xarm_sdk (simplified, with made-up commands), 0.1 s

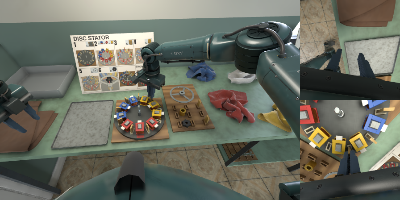R 550 -61 82, 0 0 -100, 66 75 0, 4. L 393 364 148, 1 0 -100, 93 -37 1, 41. Base. Camera 109 -9 508, 69 -7 -72, -11 -99 0
right.set_servo_cartesian([550.1, -60.9, 81.6, -180.0, -0.3, 138.8])
right.set_gripper_position(28)
left.set_servo_cartesian([392.6, 364.2, 147.9, 179.7, 0.0, 68.5])
left.set_gripper_position(318)
base.move(0.0, 0.0, 0.0)

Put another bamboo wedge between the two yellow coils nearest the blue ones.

right.set_servo_cartesian([550.3, -61.1, 73.9, -180.0, -0.2, 138.8])
right.set_gripper_position(0)
left.set_servo_cartesian([392.7, 364.2, 147.8, 179.7, 0.0, 68.5])
base.move(-0.2, -0.1, 0.0)
